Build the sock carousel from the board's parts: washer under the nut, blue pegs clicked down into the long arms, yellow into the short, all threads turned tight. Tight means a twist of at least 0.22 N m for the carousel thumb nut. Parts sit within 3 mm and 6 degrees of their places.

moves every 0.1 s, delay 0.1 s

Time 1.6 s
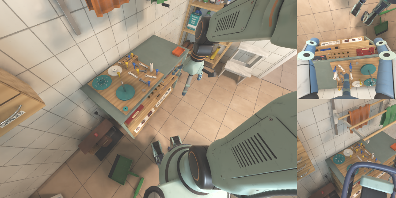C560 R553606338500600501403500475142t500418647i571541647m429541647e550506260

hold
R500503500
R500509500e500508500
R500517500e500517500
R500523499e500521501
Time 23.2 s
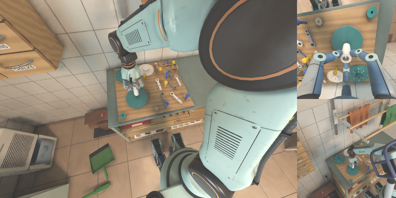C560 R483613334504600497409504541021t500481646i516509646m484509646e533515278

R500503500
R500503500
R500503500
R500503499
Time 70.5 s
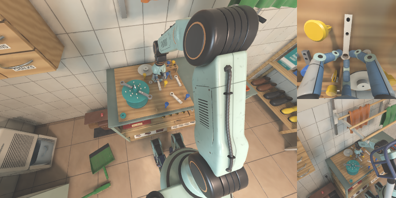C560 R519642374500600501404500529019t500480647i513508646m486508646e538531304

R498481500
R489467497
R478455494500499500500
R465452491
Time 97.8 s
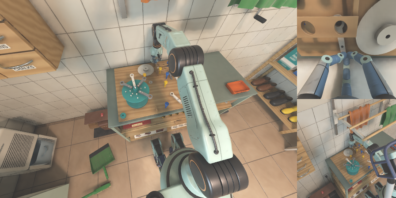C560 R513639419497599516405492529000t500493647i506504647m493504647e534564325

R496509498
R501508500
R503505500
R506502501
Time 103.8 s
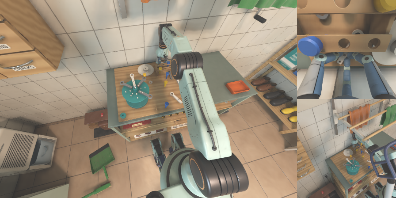C560 R527642416500600502404499530011t500481647i507506646m491507645e541573330

R500491507503506501500
R501491508504512502500
R503492507504519502500
R504492505503523502500
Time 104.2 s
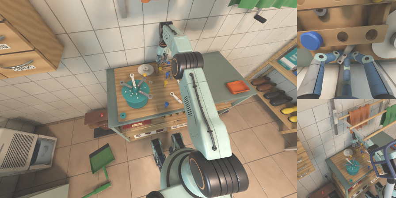C560 R528639419498600506409496542010t500481647i507507645m492506645e541571329

R505491504503525503500
R504486502503522503500
R503476501505516503500i496494498
R501470500506509502500
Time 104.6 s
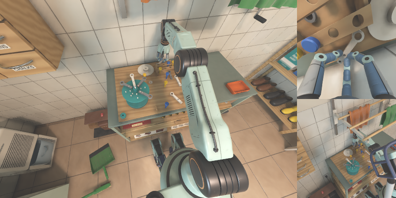C560 R529634421497599512429490569010t500481647i507507645m492506645e543563327

R499468498505504502500
R497473495503500501500
R495481490501497499500
R490486478499493498500
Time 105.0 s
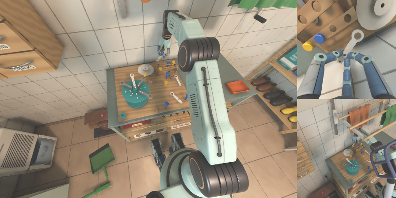C560 R529621419496598519433483572010t500481647i507506646m492506645e543552321

R483488462498488497500
R477488449498484496500
R475488444497482496500
R475489444496482496500
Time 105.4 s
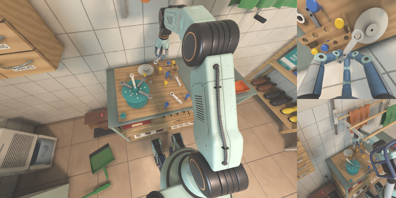C560 R521616401497599516419488557010t500481647i507506646m492506645e540533307

R475489444496482496500
R474489443497482496500
R474489442496482497500i497493497
R474489443496481497500
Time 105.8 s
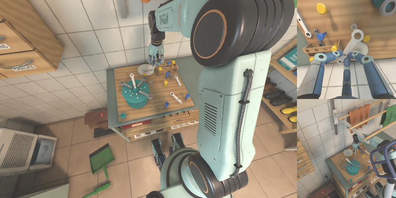C560 R510612376499599512406495534010t500481647i507506646m492506645e538520290

R474489444496482497500
R474489444495482497500i495495496
R474489444495482497500
R474489442495481498500
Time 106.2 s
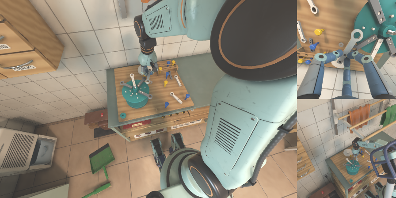C560 R499607351502600507400501507010t500481647i507506646m492506645e539512276

R474489443496482498500
R475497446496483498500
R478512454496485499500
R485522469496490499500
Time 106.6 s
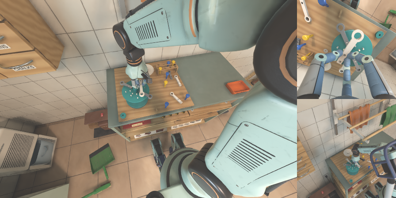C560 R488605327504600504402504481010t500481647i507506646m492506645e542509268

R493524485497495500500
R498518497
hold
R500501501500500500500
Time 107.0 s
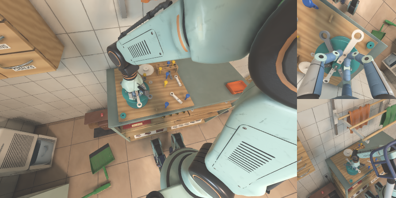C560 R486614320504600501404504474010t500481647i507506646m492506645e539510269

hold
hold
R500502499500498500500
R500503499501497500500
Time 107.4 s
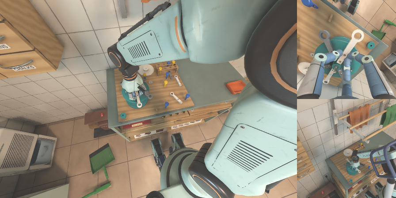C560 R486614320504600501404504472010t500481647i507506646m492506645e539510269

R500503499
R500503500
R500504500
R500504500
